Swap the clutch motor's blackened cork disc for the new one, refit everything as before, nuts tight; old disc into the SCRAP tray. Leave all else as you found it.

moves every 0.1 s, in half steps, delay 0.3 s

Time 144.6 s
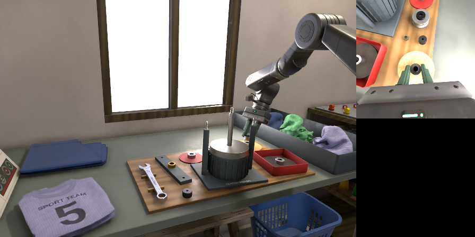C516 R574592499462589473443500582028e600485438

hold
hold
hold
R500500498500500500514
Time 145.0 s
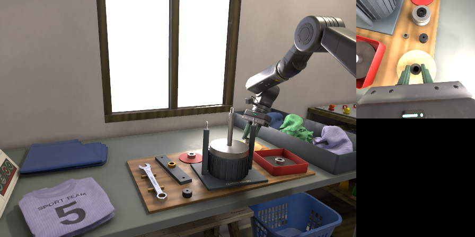C516 R574594499462588473443500582028e600487439

hold
hold
hold
hold
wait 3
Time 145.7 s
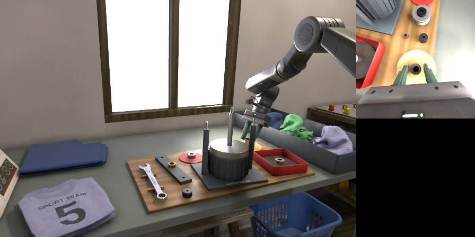C516 R574594499462588473443500582042e600487439

R500506498
R500514498
R500516498
R500512498
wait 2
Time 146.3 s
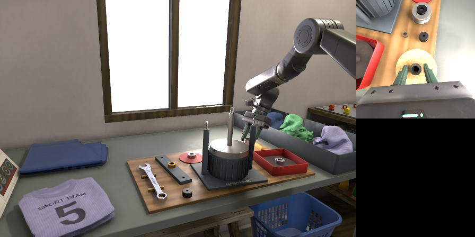C516 R574597499462588473443500582042e600489440

R498498498500500500460
R498498498500500500460
R500498498500500500460
hold
hold
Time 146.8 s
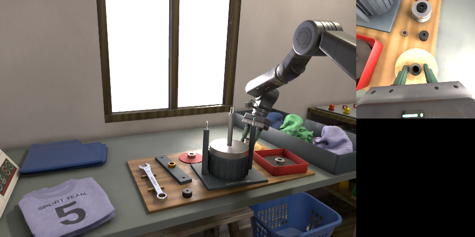C516 R574598499462588473443500582042e600490440

hold
hold
R500498498500500500468
hold
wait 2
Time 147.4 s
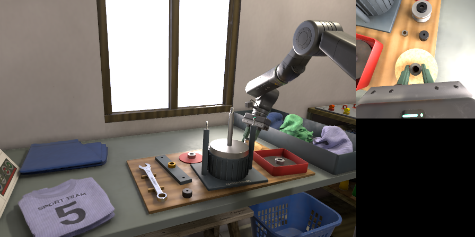C516 R574598499462588473443500582030e600490440

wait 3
R498480498500498500500
R498460496500494500500
R498448494502492500500
R497446492500490500500
R493444487500488500500
R491446483500486500500
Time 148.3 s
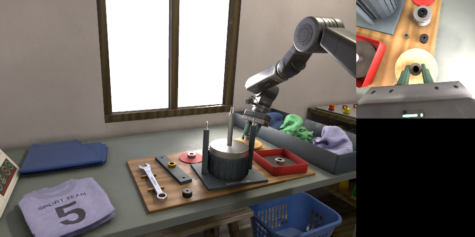C516 R574591499463588472440500580030e600485438

R490444479500486500500
R488444477500486500500
R486444475500484500500
R486446471500482500500
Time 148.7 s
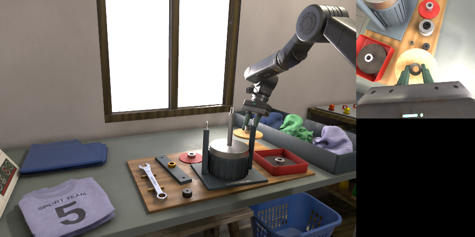C516 R572580496466588468432500574030e599478435

R484446467500482500500
R481444464500482500500
R479444462498482500500
R479446460498480500500
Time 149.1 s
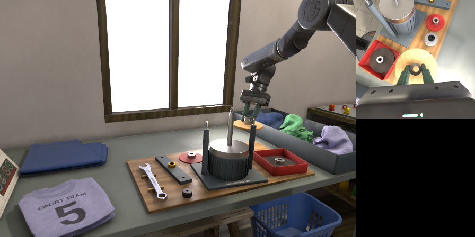C516 R570569491470589465425500566030e597472431

R477446454500478500500
R475444452500476502500
R472444448500476500500
R470446446500474500500
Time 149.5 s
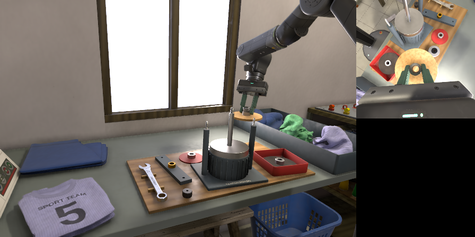C516 R565556481476589460415500552030e593461423

R468446440500472500500
R467446435500470500500
R461446427498466500500
R458448421498464500500
